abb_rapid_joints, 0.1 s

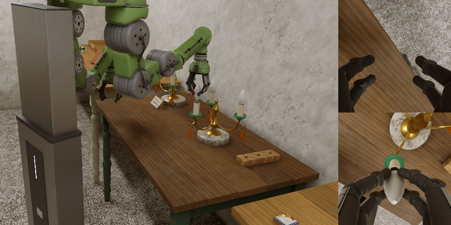R joints -10 10 83 17 124 143 -156, 569 -111 271, 0 0 -100, 34 -94 0, 9, tips 19 -12 147, 18 12 147, -18 14 147, -18 -14 146. L joints 30 0 35 80 64 -153 -22, 440 407 124, 0 0 -100, -55 83 0, 63, tips 19 40 147, 18 -39 146, -18 -40 147, -18 40 146. Torso joints 742. Base. Camera -618 -1091 722, 67 66 -34, 71 -70 5
T_ROB_R: MoveAbsJ [-10.1,10.4,83.3,16.8,123.9,142.6,-155.8], vmax, fine, tool0;
T_ROB_R: g_MoveTo 8.7;
T_ROB_R: Set_thumb [18.9,-12.3,146.7];
T_ROB_R: Set_index [18.4,12.4,147.0];
T_ROB_R: Set_middle [-18.4,13.5,146.7];
T_ROB_R: Set_ring [-18.4,-14.2,146.4];
T_ROB_L: MoveAbsJ [30.3,-0.2,34.7,80.0,64.3,-152.8,-22.4], vmax, fine, tool0;
T_ROB_L: g_MoveTo 63.4;
T_ROB_L: Set_thumb [18.8,39.9,146.5];
T_ROB_L: Set_index [18.4,-39.5,146.4];
T_ROB_L: Set_middle [-18.4,-39.7,146.6];
T_ROB_L: Set_ring [-18.4,39.8,146.4];
Set_torso [741.9];
Set_base [0.0,0.0,0.0];

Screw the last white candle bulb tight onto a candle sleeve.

T_ROB_R: MoveAbsJ [-10.1,9.4,82.3,18.3,124.9,141.3,-154.8], vmax, fine, tool0;
T_ROB_R: g_MoveTo 0.0;
T_ROB_R: Set_thumb [18.0,-4.9,143.6];
T_ROB_R: Set_index [18.4,2.3,143.0];
T_ROB_R: Set_middle [-18.4,3.3,142.6];
T_ROB_R: Set_ring [-18.4,-4.8,143.1];
T_ROB_L: g_MoveTo 63.7;
T_ROB_L: Set_thumb [18.8,39.3,146.5];
T_ROB_L: Set_index [18.4,-39.7,146.5];
T_ROB_L: Set_middle [-18.4,-40.0,146.6];
T_ROB_L: Set_ring [-18.4,39.3,146.5];
